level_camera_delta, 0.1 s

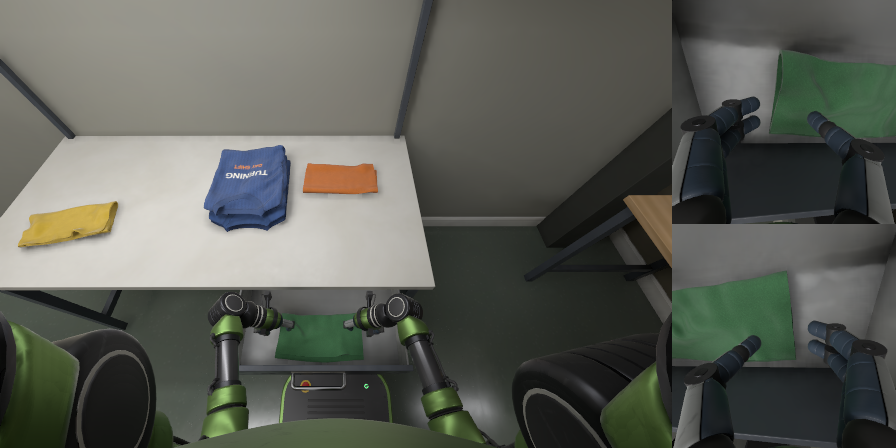R 83 938 197, -11 99 0, 99 11 1, 51, tips 0 -34 145, 12 34 147, -12 34 147. L -190 938 196, 10 99 0, 99 -10 0, 52, tips 0 35 145, 12 -34 147, -12 -34 147. Base. Head 0 57. Camera 1664, 0 84 54, 100 0 0

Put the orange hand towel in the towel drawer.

R505444497500500500487t500508498i500492498m500492498 L506444497500500500488t500492498i500507499m500507499
